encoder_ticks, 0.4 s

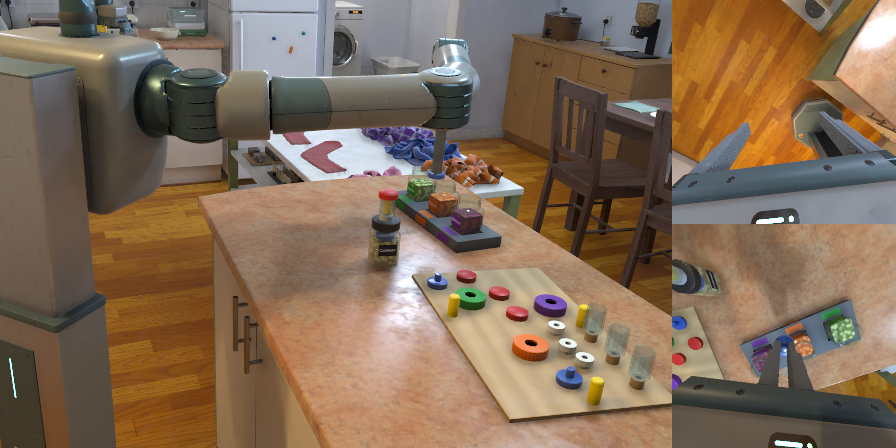R joints 95 61 -90 81 -88 95 -86, 633 -517 162, -1 0 -100, 96 27 -1, 13. L joints -27 130 40 122 123 -77 51, 458 311 305, 0 0 -100, 0 -100 0, 128. Torso joints 760. Base. Camera -928 -935 668, 85 36 -39, 41 -91 5
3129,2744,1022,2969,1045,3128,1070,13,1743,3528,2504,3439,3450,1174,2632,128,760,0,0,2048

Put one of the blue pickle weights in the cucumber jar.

3121,2553,1014,2725,1038,3112,956,0,1744,3527,2505,3438,3452,1172,2631,128,759,0,0,2048
